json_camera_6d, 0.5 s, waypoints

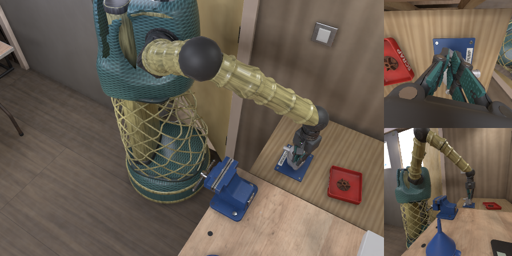R 413 115 1330, 1 64 77, -65 -58 49, 8. Base. Camera 1199, 0 -64 -77
{"arm": {"position": [0.413, 0.115, 1.330], "rotation": [-0.764, 0.505, -0.402, -0.645, -0.584, 0.493], "gripper": 0.008}, "base": [0.000, 0.000, 0.000]}

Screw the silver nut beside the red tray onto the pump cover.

{"arm": {"position": [0.412, 0.115, 1.330], "rotation": [-0.914, -0.309, 0.263, 0.406, -0.709, 0.577], "gripper": 0.000}, "base": [0.000, 0.000, -0.001]}
